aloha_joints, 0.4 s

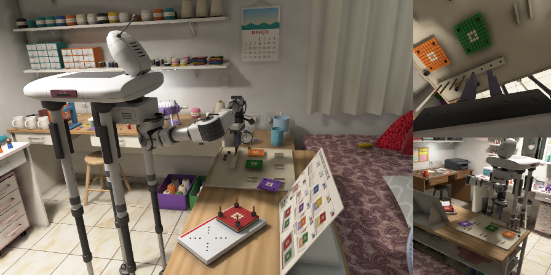R joints 24 104 -81 113 106 -92 97, 599 253 131, 1 0 -100, -10 -100 0, 24. Torso joints 554. Base. Camera 923 -1232 723, -30 89 -34, 95 30 -5
[0.412, 1.824, -1.414, 1.980, 1.857, -1.607, 1.688, 0.22, 0.554, 0.000, 0.000, 0.000]

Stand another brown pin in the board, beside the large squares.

[0.197, 1.824, -1.464, 1.901, 1.834, -1.579, 1.720, 0.22, 0.555, 0.000, 0.000, 0.000]
